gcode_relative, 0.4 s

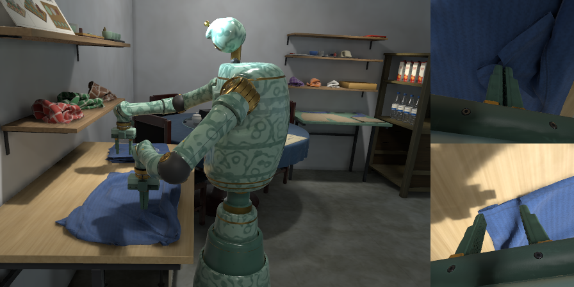R 548 -300 910, 1 1 -100, -100 0 -1, 50. L 371 151 841, 0 0 -100, -100 -1 0, 2. Base. Camera 173 1282 1397, -5 -96 -26, -100 4 5

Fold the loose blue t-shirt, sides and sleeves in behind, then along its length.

T2 G91 G1 X31.7 Y2.6 Z1.4 A0.0 B0.0 C0.0 S5.1
